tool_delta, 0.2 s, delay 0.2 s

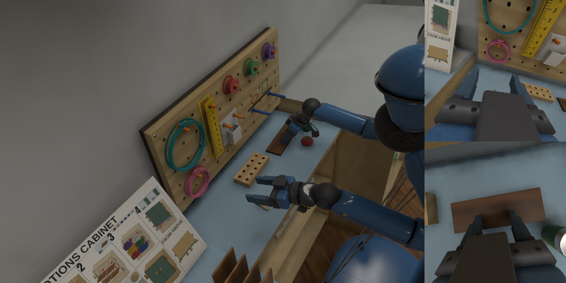R 180 987 1154, -42 86 28, 55 0 84, 60. L 5 789 687, -86 24 45, 47 0 89, 69. Base. Camera 1016, -11 64 76, 99 17 0

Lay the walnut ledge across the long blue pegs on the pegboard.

R489472493500499500500 L500500500 B500500500
